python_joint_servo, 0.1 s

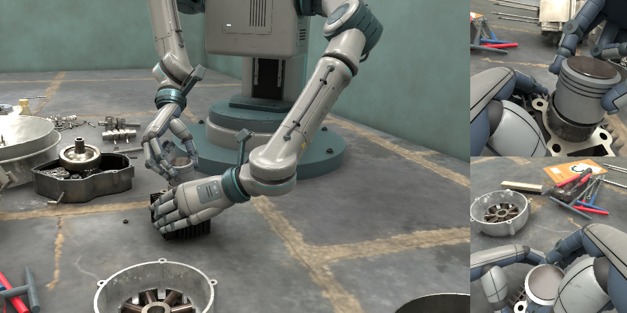R joints 121 -9 22 103 13 30 19, 553 48 130, 10 58 -81, 92 -36 -14, 42, tips 15 16 122, 24 71 123, 6 74 122, -8 28 65, -17 31 56. L joints 78 25 48 51 32 -58 -44, 563 57 55, -47 -60 -65, -79 62 0, 93, tips 18 14 121, 23 -104 119, 5 -98 124, -12 -105 120, -28 -103 97. Torso joints 115. Camera 1218 459 420, -87 -38 -32, -41 91 2
right.servo_j([2.118, -0.156, 0.385, 1.799, 0.229, 0.531, 0.329])
right.gripper.move(0.042)
right.move_thumb(0.015, 0.016, 0.122)
right.move_index(0.024, 0.071, 0.123)
right.move_middle(0.006, 0.074, 0.122)
right.move_ring(-0.008, 0.028, 0.065)
right.move_little(-0.017, 0.031, 0.056)
left.servo_j([1.355, 0.436, 0.836, 0.897, 0.556, -1.015, -0.775])
left.gripper.move(0.093)
left.move_thumb(0.018, 0.014, 0.121)
left.move_index(0.023, -0.104, 0.119)
left.move_middle(0.005, -0.098, 0.124)
left.move_ring(-0.012, -0.105, 0.120)
left.move_little(-0.028, -0.103, 0.097)
torso.move(0.115)

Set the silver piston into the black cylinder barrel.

right.servo_j([2.112, -0.164, 0.378, 1.789, 0.229, 0.537, 0.325])
right.gripper.move(0.027)
right.move_thumb(0.017, 0.044, 0.114)
right.move_index(0.022, 0.056, 0.120)
right.move_middle(0.005, 0.061, 0.118)
right.move_ring(-0.008, 0.029, 0.064)
right.move_little(-0.016, 0.031, 0.057)
left.servo_j([1.350, 0.438, 0.837, 0.893, 0.557, -1.020, -0.780])
left.gripper.move(0.085)
left.move_thumb(0.009, 0.000, 0.122)
left.move_index(0.021, -0.089, 0.122)
left.move_middle(0.005, -0.089, 0.124)
left.move_ring(-0.011, -0.099, 0.122)
